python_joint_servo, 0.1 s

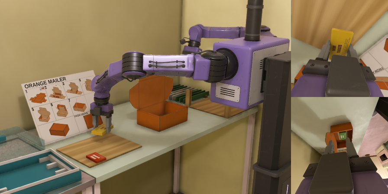R joints 102 56 79 88 86 94 -89, 554 -248 1078, 0 34 -94, -100 0 0, 40. L joints 95 48 56 74 82 74 -69, 573 361 889, 0 0 -100, 94 35 0, 55. Torso joints 825. Base. Camera -733 1466 1554, 65 -70 -29, -73 -69 1
right.servo_j([1.789, 0.973, 1.372, 1.539, 1.499, 1.645, -1.545])
right.gripper.move(0.040)
left.servo_j([1.666, 0.839, 0.980, 1.289, 1.438, 1.284, -1.198])
left.gripper.move(0.055)
torso.move(0.825)
base.move(0.000, 0.000, 0.000)

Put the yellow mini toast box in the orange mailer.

left.servo_j([1.671, 0.840, 0.979, 1.291, 1.438, 1.291, -1.201])
left.gripper.move(0.053)
